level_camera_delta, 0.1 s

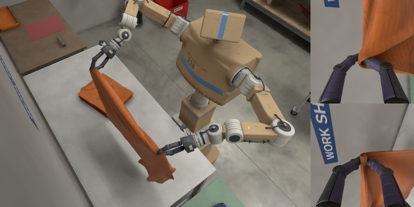R -297 951 895, -67 44 -60, 33 90 28, 0, tips 0 -5 148, 0 7 145. L 50 949 422, -92 29 -24, 27 96 11, 0, tips 0 3 145, 0 -7 148. Base. Camera 1558, 2 82 58, 100 -3 0

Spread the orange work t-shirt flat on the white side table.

R477506484496503504501t500536474i500459469 L477506483499496503500t500470478i500547460
